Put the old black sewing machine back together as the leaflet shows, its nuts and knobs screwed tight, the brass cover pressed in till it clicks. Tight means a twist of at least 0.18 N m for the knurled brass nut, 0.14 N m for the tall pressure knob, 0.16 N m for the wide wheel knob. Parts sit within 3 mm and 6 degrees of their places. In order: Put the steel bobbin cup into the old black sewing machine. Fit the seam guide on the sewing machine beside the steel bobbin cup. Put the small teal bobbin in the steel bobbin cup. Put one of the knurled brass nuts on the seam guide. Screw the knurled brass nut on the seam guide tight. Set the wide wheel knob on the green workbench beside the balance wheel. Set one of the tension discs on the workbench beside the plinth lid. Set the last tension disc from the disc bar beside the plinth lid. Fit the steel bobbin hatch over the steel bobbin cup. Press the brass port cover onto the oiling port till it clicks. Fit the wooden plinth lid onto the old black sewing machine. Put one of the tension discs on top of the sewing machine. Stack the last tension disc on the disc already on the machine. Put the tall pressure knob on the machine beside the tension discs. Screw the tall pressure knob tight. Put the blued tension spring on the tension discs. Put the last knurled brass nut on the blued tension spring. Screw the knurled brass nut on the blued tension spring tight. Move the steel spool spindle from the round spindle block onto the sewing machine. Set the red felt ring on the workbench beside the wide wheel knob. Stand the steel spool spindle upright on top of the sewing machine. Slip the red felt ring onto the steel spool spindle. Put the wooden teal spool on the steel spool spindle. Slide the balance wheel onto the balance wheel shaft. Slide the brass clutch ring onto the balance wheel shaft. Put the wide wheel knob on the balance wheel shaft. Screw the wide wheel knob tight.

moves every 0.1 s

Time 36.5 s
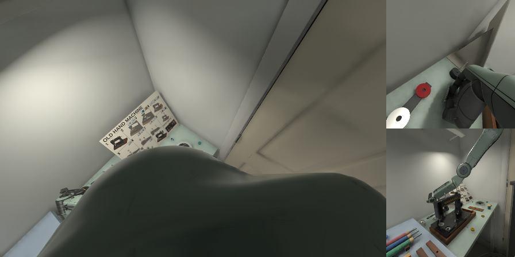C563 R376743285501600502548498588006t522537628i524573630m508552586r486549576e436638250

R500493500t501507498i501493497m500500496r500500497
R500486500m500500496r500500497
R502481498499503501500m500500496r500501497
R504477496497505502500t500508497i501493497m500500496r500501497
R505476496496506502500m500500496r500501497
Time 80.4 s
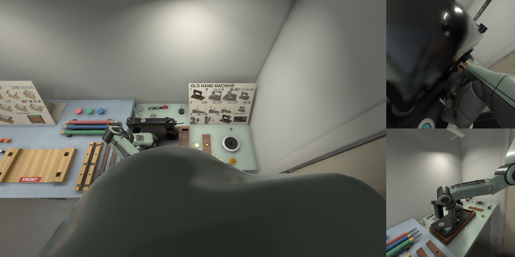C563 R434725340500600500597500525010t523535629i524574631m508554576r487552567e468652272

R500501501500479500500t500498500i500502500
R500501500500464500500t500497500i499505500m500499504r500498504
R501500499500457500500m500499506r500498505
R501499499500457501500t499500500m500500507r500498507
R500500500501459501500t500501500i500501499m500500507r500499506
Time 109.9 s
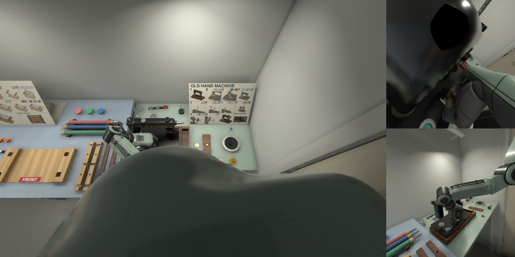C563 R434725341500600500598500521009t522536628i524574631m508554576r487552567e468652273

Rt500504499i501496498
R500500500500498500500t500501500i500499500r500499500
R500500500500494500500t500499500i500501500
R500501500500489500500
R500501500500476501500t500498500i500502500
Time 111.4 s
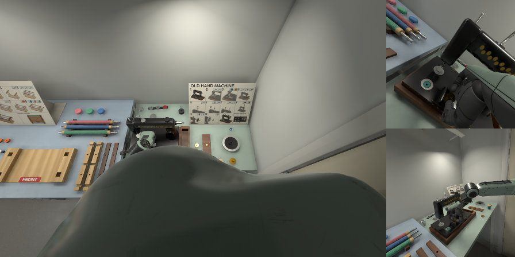C563 R433725341500600500490500599014t522533628i523580631m508552588r487548579e498661247

R500500501500482500500r500500501
R500500501500492500500
R500500500
hold
hold
Rt500503501i500496500
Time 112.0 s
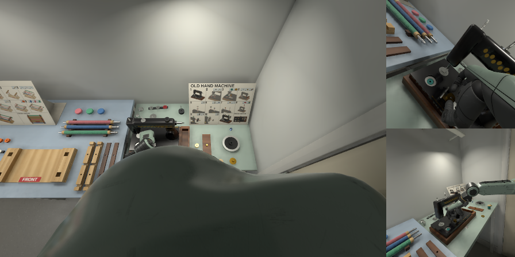C563 R433725341500600500473500596014t522533628i523580631m508552590r487548580e499661246

R500500500500501501500t500504501i500495500
R500500500500502501500t500504500i500495500
R500499500500503500500t500503500i501495500
R500500500500505500500t500498500i501495500
R500500500499507500500t500499499i500498499
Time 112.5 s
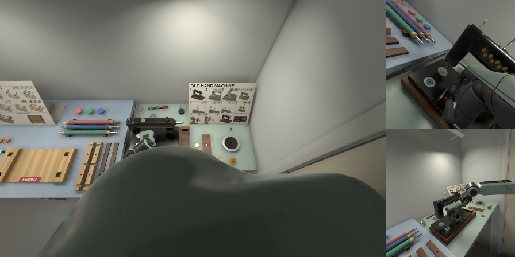C563 R433725341499600500478499598008t522536629i524574632m508552590r487548580e499661246

R501501499499513500500t500502498i500497497m500500498r500500498
R501501499500521500500t500503498i500496497m500499496r500500496
R501500499500526499500t500505499i501494498
R501500499500528499500i501493498m500500496r500500496
R501500500500531500500t500505498i501492497m500500496r500500497
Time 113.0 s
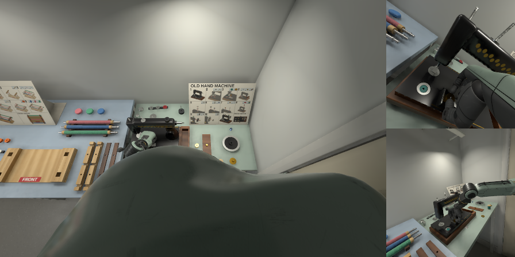C563 R433725341499600500518500598007t522536629i524574631m508552585r487548575e494661250

R501500499499535500500t500506497m500500496r500500497
R500501499499538500500t501508497i502491496m500500496r500501497
R500501499499540499500m500500496r500501497
R500501499499542499500t500507497m500500497r500501497
R500501499499543500500m500501497r500501497
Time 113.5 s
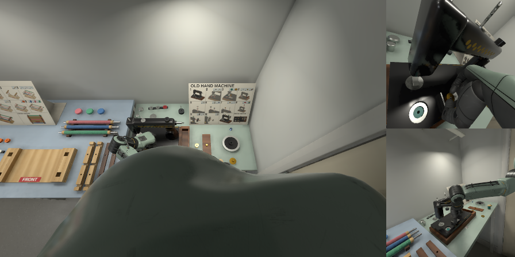C563 R434725341499600500580500560007t523536629i524574631m508552579r487549570e477657264

R500501499499543500500
R500500500499529500500
R500500500499511500500m500501499r500502499
hold
hold
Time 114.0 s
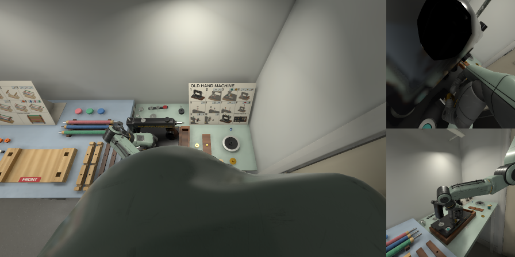C563 R434725340499600500598501521008t523536629i524574631m508553576r487551568e468652273

R500500500500498500500t500505498i501495497
R500500500500497500500t500501500i500499500r500499500
R500500500500495500500t500499500i500501500
R500500500500490500500
R500501500500475500500t500498500i500502500
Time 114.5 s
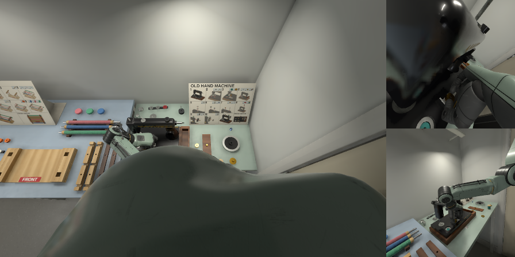C563 R434725340499600500596501527009t523536629i524574631m508554576r487551568e469653271

R500501501501461500500i500502500
R500500500501457501500t500496501i500504500
R500500500501457501500t499496500
R500500500501459500500
R500500501501462500500m500499502r500500502
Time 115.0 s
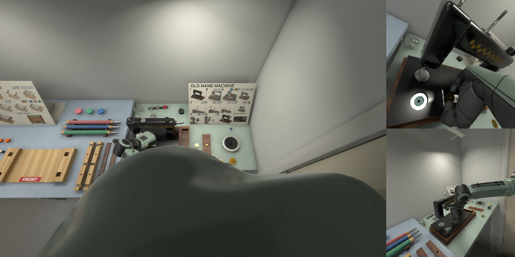C563 R433725341500600499548501588016t522531629i524579631m508554576r487551568e487660256

R500500501501465501500t500501500i499501499m500499506r500498506
R500500500501468501500t500503500m500500507r500499506
R500499500501471501500m500500507r500499507
R499499500501473501500m500500507r500499506
R499500501501475501500
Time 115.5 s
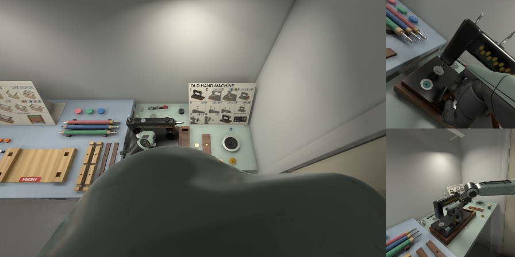C563 R433725341500600500495500600014t522533629i523580630m508553585r487549576e497661247

R500500501500482501500m500500503r500499503
R500499501500492501500
Rm500500501r500500501
hold
hold
R501501500t500503500i500496500
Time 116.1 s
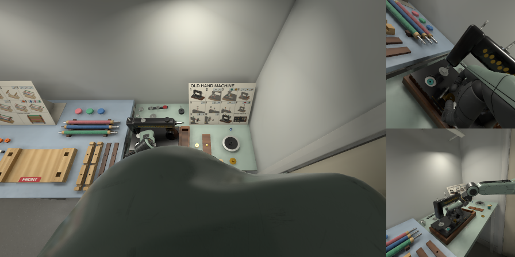C563 R433725341499600500473500596013t522534629i523580630m508553589r487548580e499661246

R501501500500501500500t500504500i500495500
R500501500500502500500t500504500i501495500
R500500500500503500500i501495500
R500500500500505500500t500497500i500498500
R500500500500507500500t500500499i500498499m500500499r500500499
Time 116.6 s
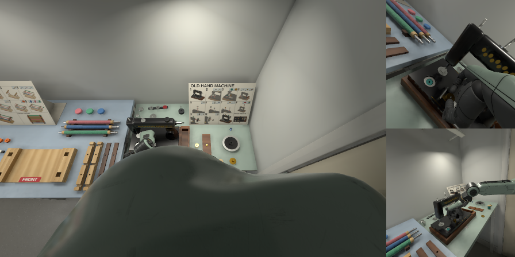C563 R433725341499600500478500598008t522536629i524574631m508553589r487548580e499661246

R500501500500513500500t501503498i501496497m500500496r500500497
R501500500500522500500r500500496
R501500499500527500500t501505499i501494498m500500496r500500496
R500500500500529499500t500505498i501493497m500500496r500500496
R500500500499532499500t500506498i501492497m500500496r500500497
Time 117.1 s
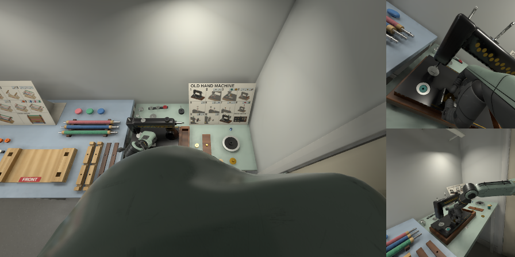C563 R434725341499600500519500598008t523536628i524574631m508553584r487548575e494661250

R500500500499535500500t500507497m500500496r500500497
R500501500500538500500m500500496r500501497
R500501500500540500500m500500496r500501497
R500501500499542500500
R500501500499543500500i501492496m500501498r500501498
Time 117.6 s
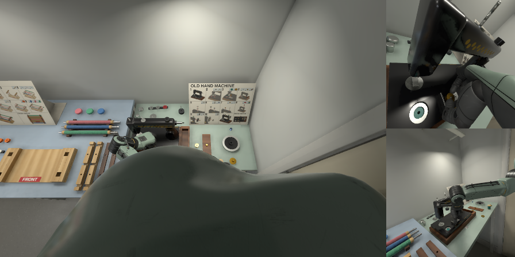C563 R434725341499600501581500559008t522536628i524574631m508553577r487549570e477657264

R501500500499529499500
R501500500498511499500
R501500500499502500500r499502499
hold
hold
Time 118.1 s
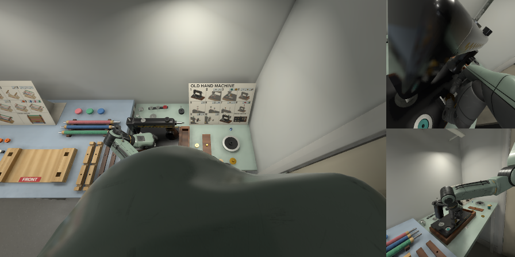C563 R434725341500600501593500536009t523536629i524574631m508554576r486552568e471654270

R501500500499499500500t500506498i501493497
R501500500499498500500t500503499i500497499
R501500500500495500500t500499500i500501500
R501500500500489500500
R500501500500476501500t500499500i500502500
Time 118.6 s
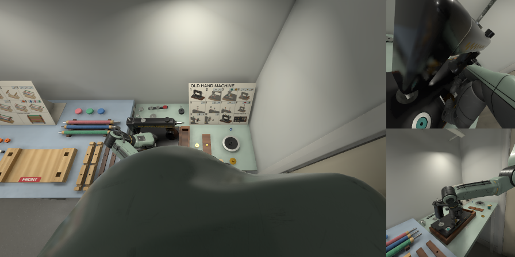C563 R434725341500600500590500545010t523535629i524574631m508554576r486552568e473655268

R500501501500463501500t500499500i500502500
R500500500501457500500t500496501i500505500m500499503r500499502
R500500499501457500500t499496500i499504500
R500500500501460501500m500500503r500499503
R499500501501464501500t499500500m500500503r501499504
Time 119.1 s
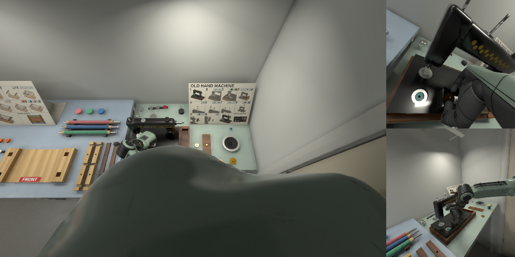C563 R434726341500600499535501594016t522531629i523580631m508553579r486551570e490660253

R499500501501467501500t500502500m500499506r501498506
R499500500501470501500m500500507r500499506
R499499500501473501500m500500506r500499505
R499499500500475501500t500501500m500500504r500499503
R500500500500484501500r500499502
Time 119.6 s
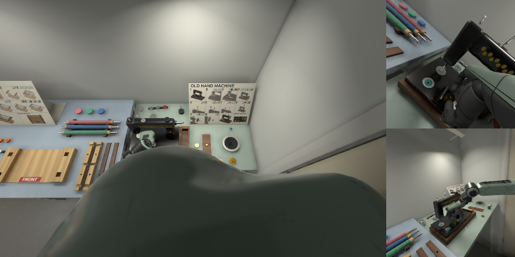C563 R433726341500600499480501598014t522533629i523580631m508552588r487549578e498661246

R500500501501494501500
hold
hold
R500500499500501500500i500498500m500500501
R500499499499502499500t500504500i501495500
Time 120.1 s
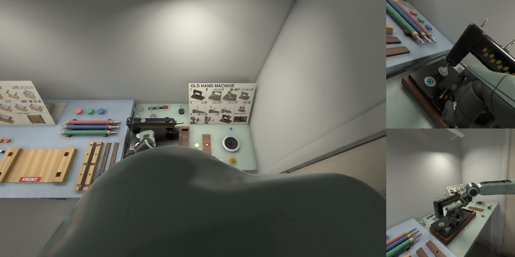C563 R433726341499600500475500597013t522533629i523579631m508552589r486548579e499661245

R500499500499503500500t500505500i501494500
R499500501500503500500i501494500
R500500500500505500500t500499500i500499500
R500501500500509500500t500501499i500497498m500500499
R500501500500517500500t501504497i501494496m500500496r500500497
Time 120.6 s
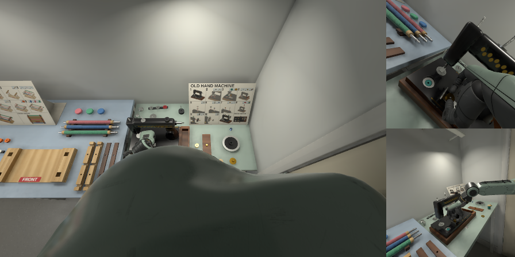C563 R433725341499600500485500599009t522536629i524575631m508552590r486548579e498661246

R500500500500524500500t501506497i501493496r500500496
R500500499500524499500m500500496
R500499500500514499500m500500496r500500497
R500499500m500500496r500500497
Rm500500496r500501497
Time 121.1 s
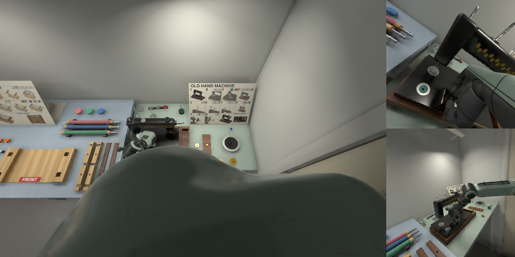C563 R434725341500600500515500599008t521536629i524575631m508552583r486548574e495661250

Rm500500496r500501497
R500500500500501500500t503509496i502490495m500500496r500501497
R500500500500502500500t503514494i503486493m500501497r500501497
R500500500500505500500t503515493i503485492m500501498
R500500500500511500500t503516493i503483492m500501498r500501498
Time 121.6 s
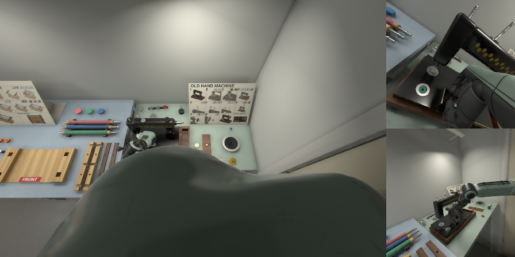C563 R433725341500600500517500598009t521536629i524574631m508553577r486550569e494661251

R501500499500515500500r500502498
R501500499500516500500
R501500499500516500500
R501500499500516500500t505517492
R502500498500513499500
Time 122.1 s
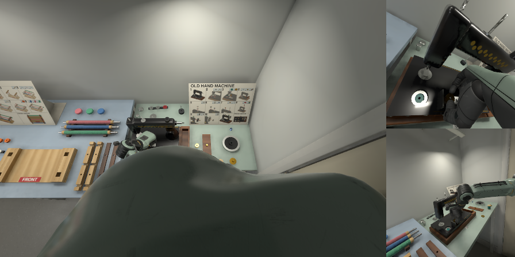C563 R434725341499600500547500588009t519536629i525574631m508554576r486552567e488660255

R502500498500508499500
R501500499499503500500
hold
hold
R501500498500507500500
